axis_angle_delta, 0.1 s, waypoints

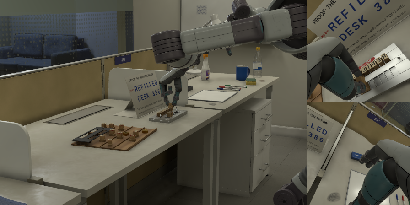R 648 -249 287, 0 0 -100, 100 0 0, 119, tips 21 -14 152, 30 130 154, 6 130 155. L 684 130 80, -14 13 -98, -97 -21 11, 3, tips 21 -42 153, 24 -75 155, 9 -56 79. Base. Camera -602 2032 555, 58 -79 -20, -81 -59 0

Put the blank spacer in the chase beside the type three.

right position: 0.0 0.1 0.1; rotation: 0.65 -0.76 0.00 0.1
left position: -0.1 -0.7 -1.3; rotation: 0.72 0.05 0.69 0.8; gripper: 0.0; thumb: 0.1 -1.3 -0.4; index: 0.2 1.3 -0.4; middle: 0.0 0.0 0.0
base: 0.0 0.1 0.0
